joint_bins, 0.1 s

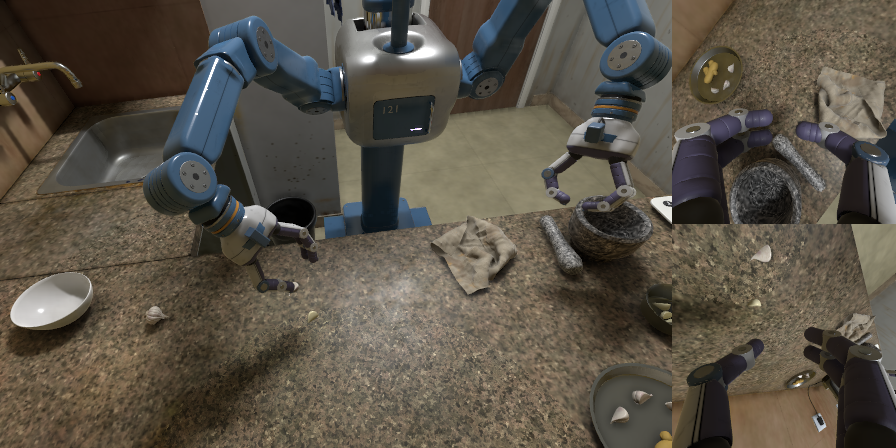R joints 138 21 59 17 -82 -152, 636 -281 131, 5 53 -85, -72 60 34, 44, tips 0 -31 146, 12 30 147, -12 30 147. L joints 169 10 104 19 -35 15, 601 200 173, 49 -32 -81, -78 -58 -24, 22, tips 0 20 129, 12 -19 131, -12 -19 131. Torso joints 575. Camera 993 -210 618, -68 0 -73, 8 99 -7

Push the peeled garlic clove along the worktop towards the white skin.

done
